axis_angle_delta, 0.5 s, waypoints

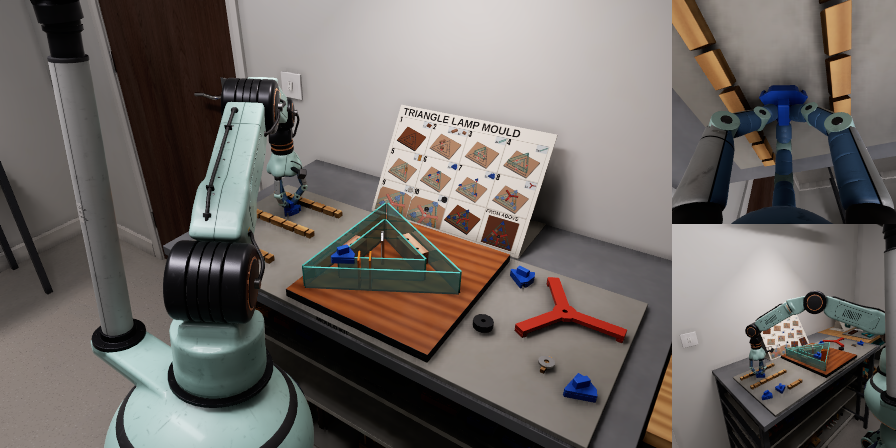R 532 376 46, 0 0 -100, -69 73 0, 11, tips 0 -14 146, 11 7 146, -11 6 146. Base. Camera -403 -551 756, 66 54 -52, 61 -79 -5

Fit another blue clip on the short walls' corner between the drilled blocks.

position: 0.0 -3.7 7.8; rotation: 0.07 0.02 -1.00 4.8; gripper: 0.0; thumb: 0.0 0.4 -0.2; index: -0.6 -0.4 -0.3; middle: 0.6 -0.3 -0.3
base: 0.0 0.0 0.0
